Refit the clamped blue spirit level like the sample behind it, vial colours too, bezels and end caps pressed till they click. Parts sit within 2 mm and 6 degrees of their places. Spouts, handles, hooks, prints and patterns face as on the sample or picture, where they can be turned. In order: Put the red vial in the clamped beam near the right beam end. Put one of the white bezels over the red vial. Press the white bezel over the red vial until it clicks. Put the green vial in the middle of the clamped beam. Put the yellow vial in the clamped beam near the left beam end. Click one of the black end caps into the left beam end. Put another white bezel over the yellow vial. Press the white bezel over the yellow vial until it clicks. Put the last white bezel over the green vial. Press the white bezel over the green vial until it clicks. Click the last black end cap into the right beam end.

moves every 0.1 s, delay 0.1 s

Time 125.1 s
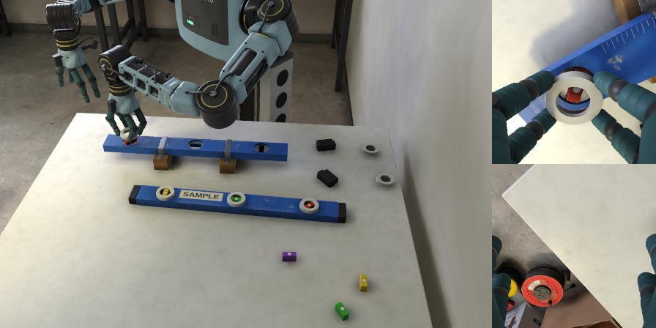C539 R375693574500600500575500434112t519434631i519566631m481566631r481434631e372653649 L416710542500600500582500443029t519522630i519477631m481477630r481523630e483664506

L502511499
L501509500
L501507500
hold
hold
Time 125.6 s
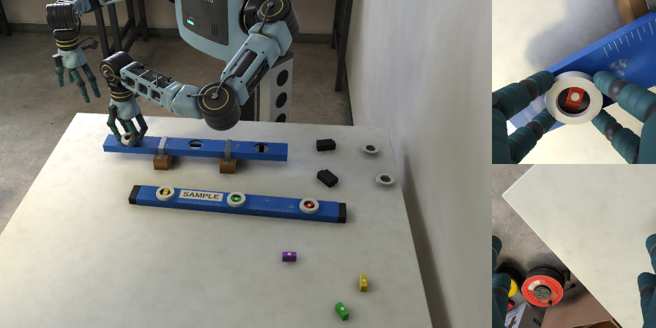C539 R375693574500600500575500434112t519434631i519566631m481566631r481434631e372653649 L416714541499600500582501443029t519522630i519477631m481477630r481523630e484665506

hold
Lt499490498i501518494m501518494r501482494
hold
L502500500
L503501499
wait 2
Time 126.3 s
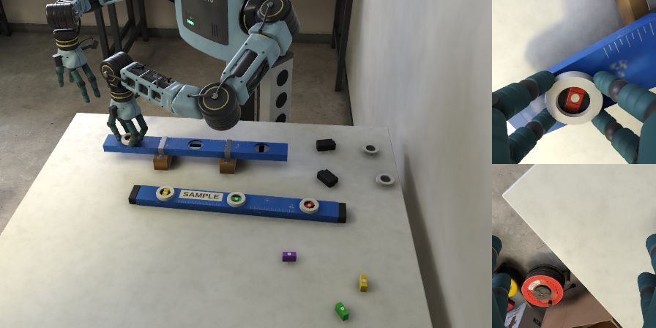C539 R375693574500600500575500434112t519434631i519566631m481566631r481434631e372653649 L416714541499600500582501443029t519522630i519477631m481477630r481523630e484666506

hold
L501500500
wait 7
Lt500491497i501517494m501517494r501483494
Lt500495499i500508498m500509498r500492498
Lt500501500i500499500m500499500r500501500
Lt500503500i500498500m500498500r500502500
Lt500505500i500496500m500496500r500504500
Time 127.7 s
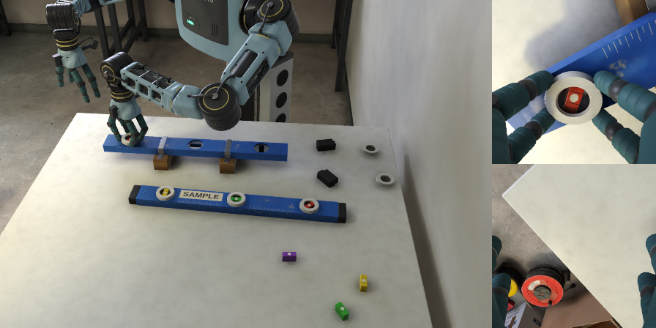C539 R375693574500600500575500434112t519434631i519566631m481566631r481434631e372653649 L416714541499600500582501443032t519523631i519475631m481475631r481524630e484666506

Lt500508500i500493500m500493500r500507500
Lt500509500i500493500m500493500r500508500
Lt500508500i500495500m500495500r500504500
L501499500t499506501i500498500m500498500r500502501
L502495500
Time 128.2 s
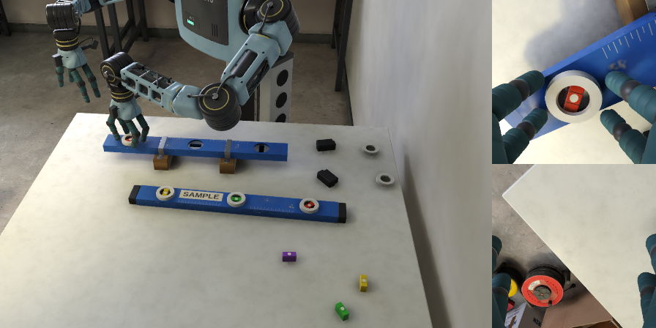C539 R375693574500600500575500434112t519434631i519566631m481566631r481434631e372653649 L416714541499600500582501443048t519533630i519468631m481468631r481532630e484666506

L502489499
L502487499t500498500
Lt500496500
hold
hold
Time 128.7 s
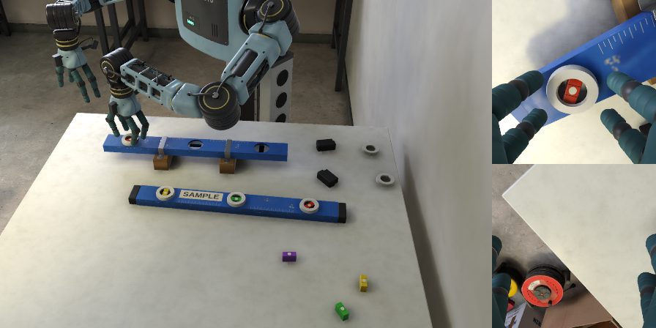C539 R375693574500600500575500434112t519434631i519566631m481566631r481434631e372653649 L416711541499600500582501443049t518533631i519468631m481468631r481532631e484665505

hold
Lt500499500i500501500m500501500r500499500
Lt500488500i500512500m500512500r500488500
hold
Lt500487500i500512500m500512500r500487500
Lt500498499i500502500m500502500r500497499
